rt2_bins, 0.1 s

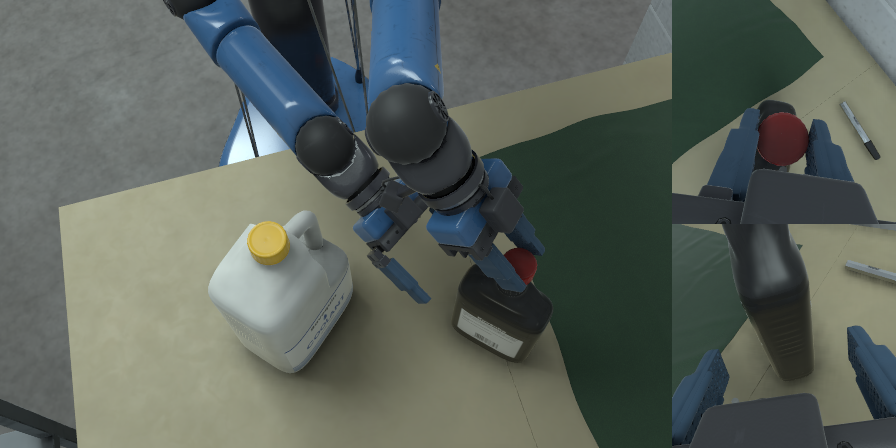R 714 87 123, 72 51 -47, 58 -82 0, 94. L 787 142 269, 46 45 -77, 70 -71 0, 38. Camera 1040 -67 1006, -43 3 -90, 24 97 -8

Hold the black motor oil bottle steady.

0 128 128 128 128 128 128 0 128 128 128 128 128 128 178
